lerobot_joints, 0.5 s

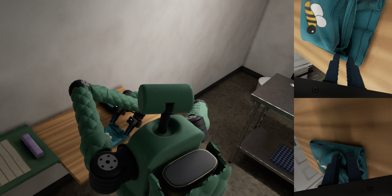R joints 50 53 -64 103 106 -69 -156, 699 -199 862, -19 66 -73, 13 -72 -69, 16. L joints 94 -12 -119 90 -79 94 -72, 551 -221 863, -3 58 -81, 14 -80 -58, 16. Torso joints 723. Camera -486 617 2153, 59 -55 -59, -60 -79 13
{"right_j1.pos": 49.9, "right_j2.pos": 53.3, "right_j3.pos": -64.2, "right_j4.pos": 102.5, "right_j5.pos": 105.9, "right_j6.pos": -68.5, "right_j7.pos": -156.1, "right_grip.pos": 15, "left_j1.pos": 93.7, "left_j2.pos": -12.3, "left_j3.pos": -119.4, "left_j4.pos": 90.4, "left_j5.pos": -78.6, "left_j6.pos": 94.4, "left_j7.pos": -72.1, "left_grip.pos": 14, "t1.pos": 723.1}

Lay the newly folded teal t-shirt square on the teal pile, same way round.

{"right_j1.pos": 55.3, "right_j2.pos": 54.8, "right_j3.pos": -66.4, "right_j4.pos": 105.2, "right_j5.pos": 98.2, "right_j6.pos": -74.7, "right_j7.pos": -148.6, "right_grip.pos": 18, "left_j1.pos": 95.8, "left_j2.pos": -8.1, "left_j3.pos": -115.0, "left_j4.pos": 96.0, "left_j5.pos": -83.4, "left_j6.pos": 83.9, "left_j7.pos": -69.5, "left_grip.pos": 17, "t1.pos": 720.3}
